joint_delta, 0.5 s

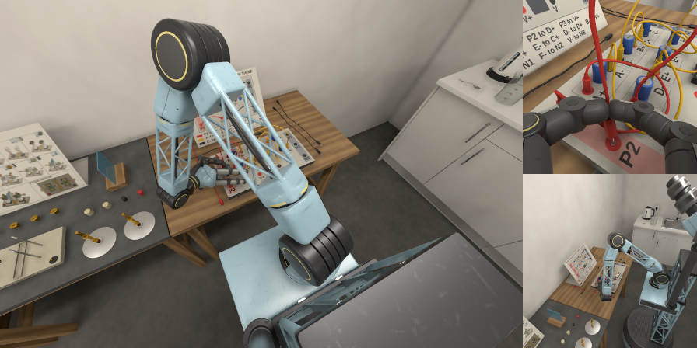R joints -15 48 29 128 -87 90 -96, 570 96 74, 49 -79 -36, -85 -52 -1, 0, tips 0 -13 159, 30 126 156, 0 7 161, -30 125 157. Torso joints 509. Base. Camera 5 173 788, 51 -24 -83, -43 -90 0

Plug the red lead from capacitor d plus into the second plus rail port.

R537475542509528446445500t500508495i500502498m500487492r500503497 T502 B500500500
